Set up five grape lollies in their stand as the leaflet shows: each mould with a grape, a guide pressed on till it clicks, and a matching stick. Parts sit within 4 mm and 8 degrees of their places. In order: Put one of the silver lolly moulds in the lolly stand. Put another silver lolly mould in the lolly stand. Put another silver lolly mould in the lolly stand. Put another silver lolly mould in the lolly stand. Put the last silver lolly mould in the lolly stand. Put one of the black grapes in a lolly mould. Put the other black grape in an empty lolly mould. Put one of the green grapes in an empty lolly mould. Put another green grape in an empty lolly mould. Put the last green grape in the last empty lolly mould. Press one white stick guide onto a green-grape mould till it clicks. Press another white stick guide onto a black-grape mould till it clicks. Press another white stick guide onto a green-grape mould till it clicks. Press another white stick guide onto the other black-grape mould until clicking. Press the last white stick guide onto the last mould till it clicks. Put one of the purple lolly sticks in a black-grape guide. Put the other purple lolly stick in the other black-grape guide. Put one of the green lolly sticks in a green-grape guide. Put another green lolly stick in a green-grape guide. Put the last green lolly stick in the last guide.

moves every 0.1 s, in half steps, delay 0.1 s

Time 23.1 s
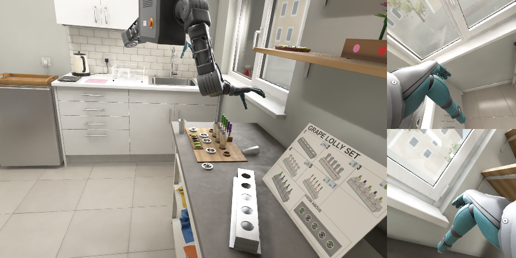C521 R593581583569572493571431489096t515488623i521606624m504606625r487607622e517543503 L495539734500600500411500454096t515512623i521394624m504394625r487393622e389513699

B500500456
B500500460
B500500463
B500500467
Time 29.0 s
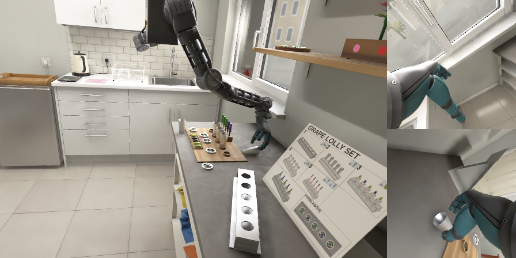C521 R589623527460590486532500405055t515511624i524581625m507581625r490540566e520544531 L513539727500600500402500480096t515512623i521394624m504394625r487393622e407518699

R500512500t501514499i499493500m500494499r500500498
Rt500504500i500497500m500497500r500500501
Rt500498500i500501500m500501500r500500501
Rt499494500
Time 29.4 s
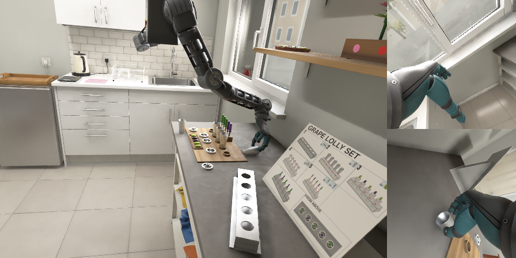C521 R589625527460591486532500405045t515518624i523578625m506578625r490540566e521543532 L513539727500600500402500480096t515512623i521394624m504394625r487393622e407518699

Ri500502500m500502500
hold
hold
R499504498
R500508500500500497500
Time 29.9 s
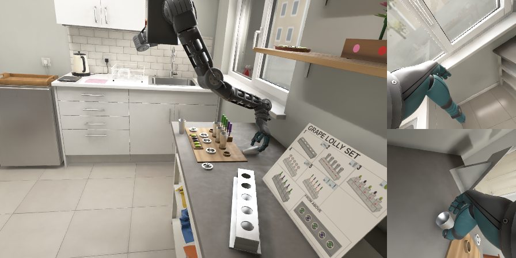C521 R589625527460591486532500405051t515514624i523580625m506580625r490540566e521543532 L513539727500600500402500480096t515512623i521394624m504394625r487393622e407518699

R500510500
R500510500
R500510500
R501508502
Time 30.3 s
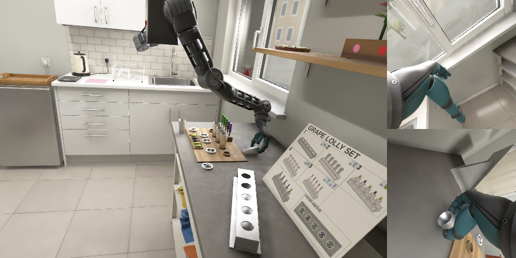C521 R589627527461591486532499405051t515514624i523580625m506580625r490540566e521543532 L513539727500600500402500480096t515512623i521394624m504394625r487393622e407518699

R500508500
R500508500
R500506500
hold
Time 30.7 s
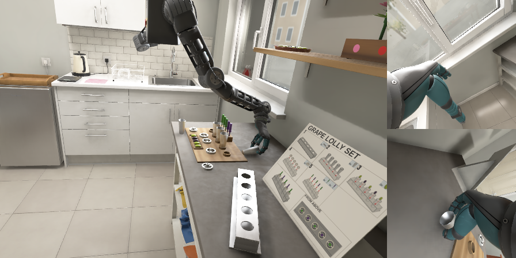C521 R589629527461591486532499405051t515514624i523580625m506580625r490540566e522542533 L513539727500600500402500480096t515512623i521394624m504394625r487393622e407518699

hold
hold
Rt500511500i500489500m500488500
Rt500505500i500498500m500498500
Rt500504500i500497500m500497500
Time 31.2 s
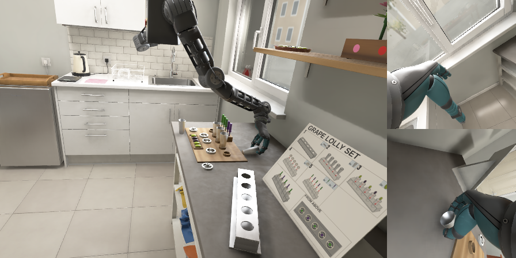C521 R589629527461591486532499405040t515519624i524574626m507574625r490540566e522542533 L513539727500600500402500480096t515512623i521394624m504394625r487393622e407518699

Ri500497500m500498500
Rt501508499i500493499m500493499r500500498
Rt501515497i499491498m500492498r500500497
Rt501517496i499492498m499493497r500500497
